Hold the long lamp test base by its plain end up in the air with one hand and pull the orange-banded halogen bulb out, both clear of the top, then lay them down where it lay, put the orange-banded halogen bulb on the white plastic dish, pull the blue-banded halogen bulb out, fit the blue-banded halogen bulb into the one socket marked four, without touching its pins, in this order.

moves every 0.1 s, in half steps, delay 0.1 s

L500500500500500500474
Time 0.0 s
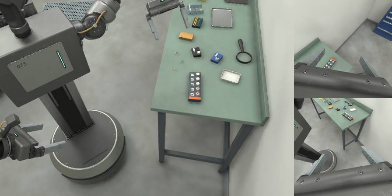C555 R419670337553567552578486439110e324649304 L518652428532567433406514470110e491631532

L505510504500502500500
L512528511501504502500
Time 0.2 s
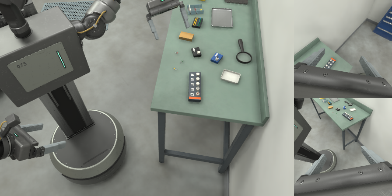C555 R419670337553567552578486439110e324649304 L518652428532567433406514470108e491631532

L521550517504508502500
L530570523505510504500e513556515
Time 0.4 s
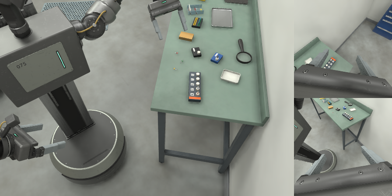C555 R419670337553567552578486439110e324649304 L520655430530567432405514472084e493634532

L536582529506512505500e507562522
L537590533506512505500e501562523
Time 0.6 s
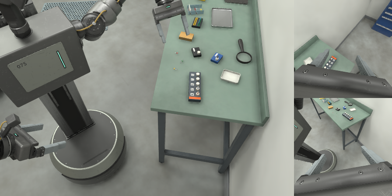C555 R419670337553567552578486439110e325649304 L524665433525569433404512477084e495644534

L537592533506514505500e497554521
L540594533508514504500e489534520
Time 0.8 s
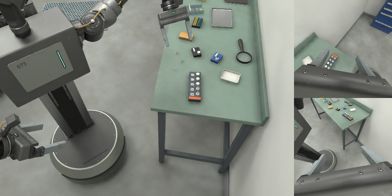C555 R419670337553567552578486439110e324649304 L527672435522571433403511481084e495647535

L540594533508514504500
L538596535508512504500
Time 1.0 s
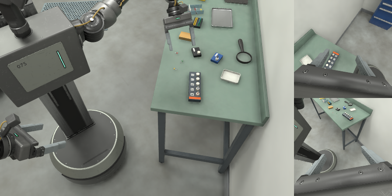C555 R419670337553567552578486439110e324649304 L531681438517573433401510486084e494651538

L538594535506512505500
L538592535506514505500
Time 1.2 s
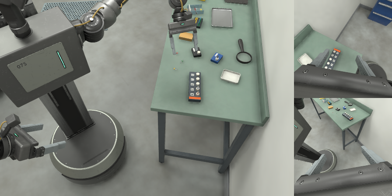C555 R419670337553567552578486439110e324649304 L536694443511575434401508492084e493653539

L540592533506514505500
L540594533508514504500
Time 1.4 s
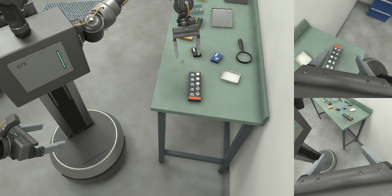C555 R419670337553567552578486439110e324649304 L540703446506576435400506498084e494654539

L540594533508512504500
L540592533508512504500
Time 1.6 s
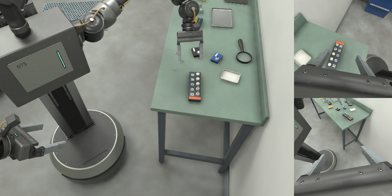C555 R419670337553567552578486439110e324649304 L544712449502578437400504503084e496654537

L537588533506512505500
L535580530505512504500
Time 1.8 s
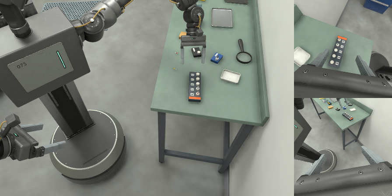C555 R419670337553567552578486439110e324649304 L548722453497579439400502507084e499656534

L529566524505510504500
L520548518504506502500
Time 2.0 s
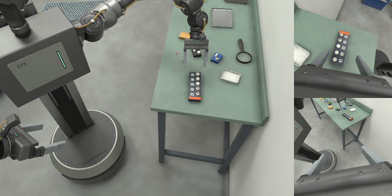C555 R419670337553567552578486439110e324649304 L550727455494580440401501511084e501656533

L512528511503504501500
L505512504
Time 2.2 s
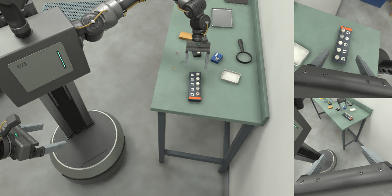C555 R419670337553567552578486439110e324649304 L553732457492580441401500513084e504658530

L501502502
hold
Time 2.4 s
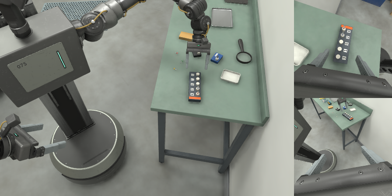C555 R419670337553567552578486439110e324649304 L553733457492581441401500513084e504658529

hold
L499504498
L498522494
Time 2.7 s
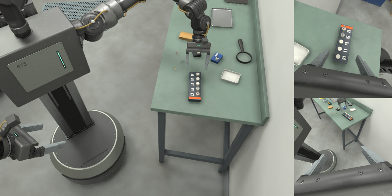C555 R419670337553567552578486439110e324649304 L553733457492581441401500513084e504658529

L498544489500500500494
L498562489
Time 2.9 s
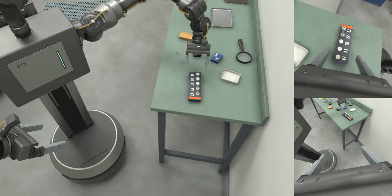C555 R419670337553567552578486439110e324649304 L552736456492581441401500513084e505659529

L499568491
L499560496
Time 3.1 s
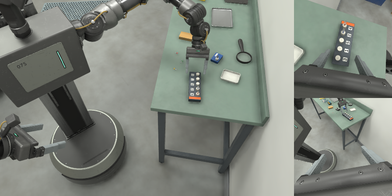C555 R419670337553567552578486439110e324649304 L552742455492581441401500513078e506660528

L499544498
L498522501
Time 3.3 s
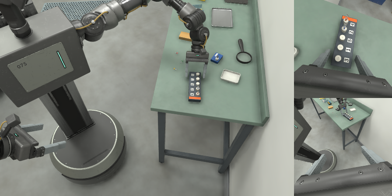C555 R419670337553567552578486439110e324649304 L552748455492581441401500513078e508662526

hold
hold
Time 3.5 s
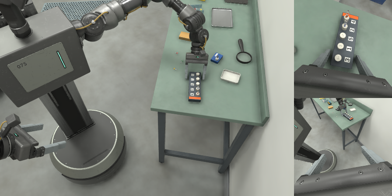C555 R419670337553567552578486439110e324649304 L552750455492581441401500513078e508663526

L500498500500500500460
L500500500500500500460
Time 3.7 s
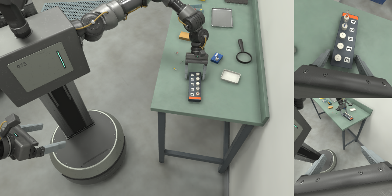C555 R419670337553567552578486439110e324649304 L552750455492581441401500513072e508663526

L500500500500500500460
L500500500500500500460
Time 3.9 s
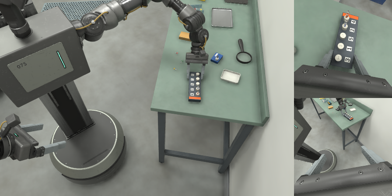C555 R419670337553567552578486439110e324649304 L552750455492581441401500513060e508663526

L500498500500500500490
L500484500500500500490
L499464498500500500490e492496510
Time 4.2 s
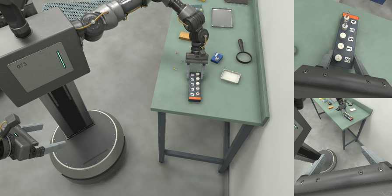C555 R419670337553567552578486439110e324649304 L552750455492581441401500513060e508663526

L492442488499504498500
L481432476497508495500
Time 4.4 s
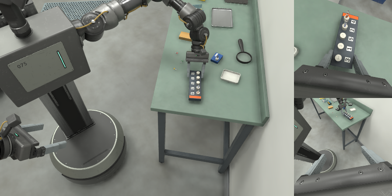C555 R420670337553567552578486439110e324649303 L552744454492581442401500514060e507662527

L465442452493516490500
L452458429492524484500
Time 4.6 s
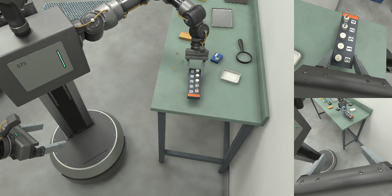C555 R419670338553567552578486439110e324649303 L549738450492581442402504519060e506661528

L443472416490530482500
R501502502500500500460 L441476414490530482500
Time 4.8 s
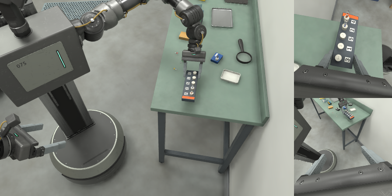C555 R419670337553567552578486439110e324649303 L543736442491580441405511529060e507661527

R514510510496494498460 L440476412489530481500
R528524520492488496460 L438474412489530481500
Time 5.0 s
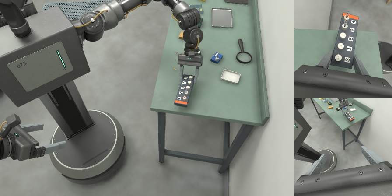C555 R420671338552567552579485441103e325649303 L537734433491580440409518538060e509663525

R546538532488482493460 L439474413489530483500
R560548539486476493460 L440476415489532483500
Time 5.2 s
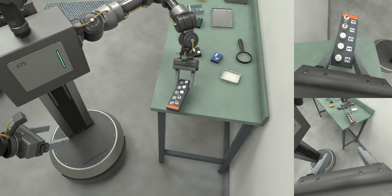C555 R424674341551568553582481446074e330650303 L531731424490578439415525547060e511664522

R570556546483474492460 L439476413490532482500
R574558549482472491466 L439476413490530482500
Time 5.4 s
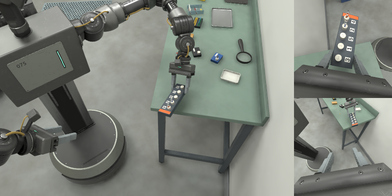C555 R432680345547570553586476455045e339651304 L525729415488578438423532555060e514667517

R573560550482472491500 L439476413489530483500
R571560548482470491500 L439474413489530483500
